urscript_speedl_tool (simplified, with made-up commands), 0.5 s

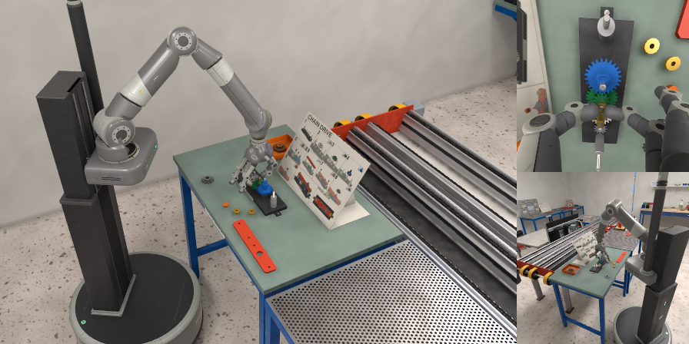R 3 1274 1653, 1 100 1, -89 1 -46, 7, tips 0 -18 158, 30 95 176, 0 13 159, -30 108 170. Base. Camera 1352, 0 60 80, 100 0 0

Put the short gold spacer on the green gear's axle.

speedl(in_tool([-0.001, -0.001, 0.026, 0.00, 0.00, 0.00]), a=5)
rq_move(255)
set_thumb([0.000, 0.000, 0.000])
set_index([0.000, 0.000, 0.000])
set_middle([0.000, 0.000, 0.000])
set_ring([0.000, 0.000, 0.000])
set_base([0.000, 0.000, 0.000])
